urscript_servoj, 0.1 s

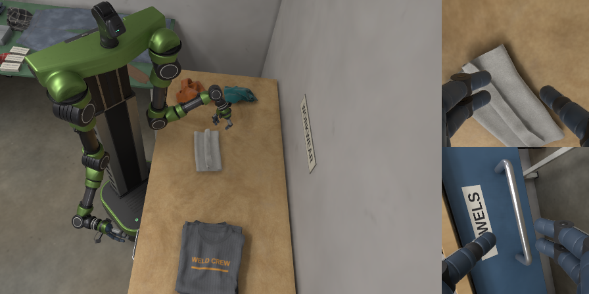R joints 63 -6 54 95 -99 48, 379 -305 729, 75 43 -50, -43 -25 -87, 40, tips 0 -29 145, 12 27 146, -12 28 146. L joints 67 -16 131 32 -89 133, 255 475 933, 1 0 -100, 98 22 0, 50, tips 0 34 145, 12 -33 146, -12 -33 147. Torso joints 673. Base. Camera 1017 -454 2432, -36 45 -82, 68 73 10
servoj([1.1051, -0.1112, 0.9402, 1.6638, -1.7317, 0.8405]) # right
rq_move(175) # right
set_thumb([0.000, -0.029, 0.145]) # right
set_index([0.012, 0.027, 0.146]) # right
set_middle([-0.012, 0.028, 0.146]) # right
servoj([1.1613, -0.2720, 2.2856, 0.5506, -1.5544, 2.3283]) # left
rq_move(154) # left
set_thumb([0.000, 0.034, 0.145]) # left
set_index([0.012, -0.033, 0.146]) # left
set_middle([-0.012, -0.033, 0.147]) # left
set_torso([0.673])
set_base([0.000, 0.000, 0.0000])

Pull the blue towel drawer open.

servoj([1.0743, -0.0941, 0.9010, 1.6809, -1.7115, 0.8160]) # right
rq_move(194) # right
set_thumb([0.000, -0.024, 0.145]) # right
set_index([0.012, 0.023, 0.146]) # right
set_middle([-0.012, 0.023, 0.146]) # right
set_base([0.000, 0.000, -0.0004])
